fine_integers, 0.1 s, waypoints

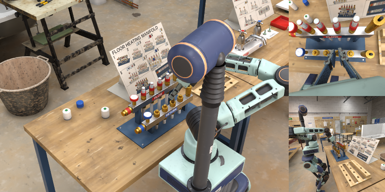R 351 -192 154, 42 13 -90, 27 -96 -1, 13. Base. Camera -567 875 1253, 57 -54 -62, -69 -72 0
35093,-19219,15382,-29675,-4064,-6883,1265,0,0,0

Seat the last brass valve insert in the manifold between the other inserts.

35087,-19300,13471,-29709,-3961,-6885,0,3,56,0
